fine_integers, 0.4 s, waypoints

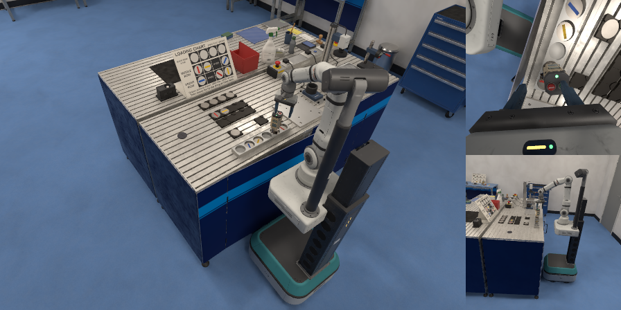R 395 -73 1071, 1 0 -100, 89 45 1, 70. Base. Camera -477 921 2071, 55 -42 -72, -58 -82 3
39463,-7345,107136,16429,26736,116,6966,0,0,0

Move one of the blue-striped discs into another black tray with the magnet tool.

40422,-6833,108261,16441,26754,69,6979,1,0,0
